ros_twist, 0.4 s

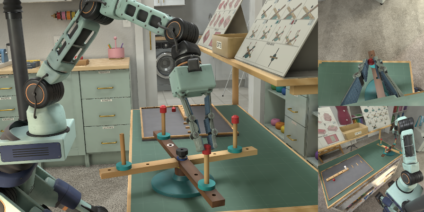R 500 -491 920, 11 -46 -88, -97 -23 0, 20. Base. Camera 336 -1324 1204, 7 97 -22, 100 -8 -4

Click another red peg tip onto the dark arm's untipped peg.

twist: {linear: {x: -0.001, y: 0.000, z: 0.043}, angular: {x: 0.00, y: 0.00, z: 0.00}}
gripper: {position: 0.009}
cmd_vel: {linear: {x: 0.000, y: 0.000}, angular: {z: 0.000}}
